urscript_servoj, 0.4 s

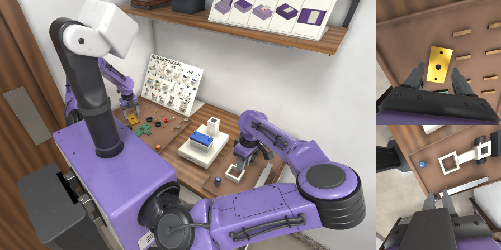R joints 130 43 51 115 -43 -84 -8, 450 -170 172, 0 0 -100, 100 0 0, 22. L joints 150 48 -25 95 -25 -46 -108, 394 564 41, 0 0 -100, 98 -18 0, 66. Torso joints 824. Base. Camera -64 -403 812, 53 55 -64, 72 -69 0
servoj([2.2628, 0.7471, 0.8870, 2.0001, -0.7544, -1.4633, -0.1388]) # right
rq_move(195) # right
servoj([2.6184, 0.8440, -0.4384, 1.6639, -0.4296, -0.7945, -1.8862]) # left
rq_move(76) # left
set_torso([0.824])
set_base([0.000, 0.000, 0.0000])

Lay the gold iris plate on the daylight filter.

servoj([2.5445, 0.8719, -0.4009, 1.6399, -0.4541, -0.7524, -1.8909]) # left
set_base([0.000, 0.000, -0.0002])
